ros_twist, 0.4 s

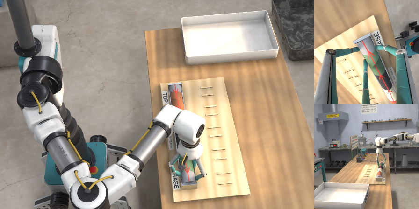R 534 -318 845, 1 -2 -100, -60 80 -2, 52, tips 0 -31 198, 34 17 200, -26 10 198. Camera 469 -1030 2228, -3 59 -80, 100 -3 -6

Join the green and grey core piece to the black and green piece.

twist: {linear: {x: 0.000, y: -0.001, z: -0.001}, angular: {x: 0.00, y: 0.00, z: 0.00}}
gripper: {position: 0.060}
thumb: {thumb_x: 0.000, thumb_y: -0.016, thumb_z: 0.001}
index: {index_x: 0.019, index_y: 0.013, index_z: 0.001}
middle: {middle_x: -0.019, middle_y: 0.007, middle_z: 0.001}
